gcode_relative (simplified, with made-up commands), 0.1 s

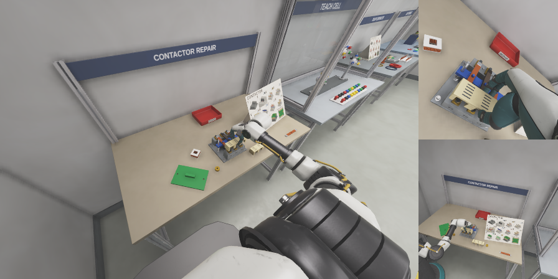R 452 -469 126, 0 0 -100, 100 3 0, 32, tips 14 24 124, 23 71 126, 6 71 125, -10 43 56, -22 42 51. Base. Head -32 46. Camera 59 -48 709, 59 -36 -72, -52 -85 0

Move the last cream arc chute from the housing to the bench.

G91 G1 X0.0 Y0.0 Z0.0 A0.0 B0.0 C0.0 S17.4
M100 (thumb) 0.0 -3.2 1.1
M100 (index) 0.0 1.9 0.0
M100 (middle) 0.6 1.9 1.0
